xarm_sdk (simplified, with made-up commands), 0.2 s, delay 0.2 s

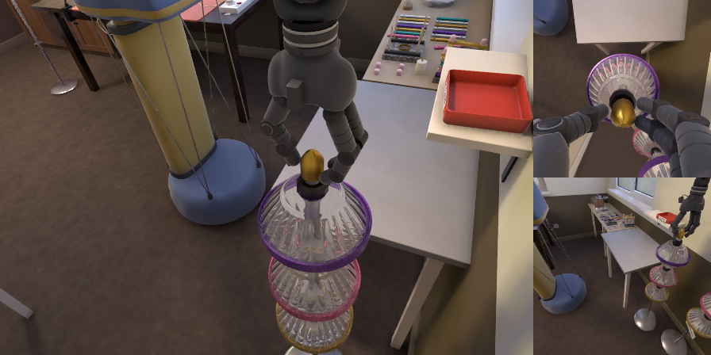R 917 -634 1144, 0 0 -100, 100 1 0, 39, tips 0 -31 176, 15 30 178, -15 30 178. Base. Camera 1082 -972 1500, -42 56 -71, 85 51 -10
arm.set_servo_cartesian([916.7, -633.7, 1143.6, 179.9, 0.2, 90.6])
arm.set_gripper_position(219)
arm.move_thumb(0.0, -31.5, 176.1)
arm.move_index(15.2, 30.3, 177.9)
arm.move_middle(-15.2, 30.2, 177.9)
base.move(0.0, 0.0, 0.0)

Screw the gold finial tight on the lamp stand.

arm.set_servo_cartesian([917.2, -635.1, 1143.9, 179.7, 0.2, 136.3])
arm.set_gripper_position(217)
arm.move_thumb(0.0, -30.8, 176.0)
arm.move_index(15.2, 30.1, 177.9)
arm.move_middle(-15.2, 29.8, 177.8)
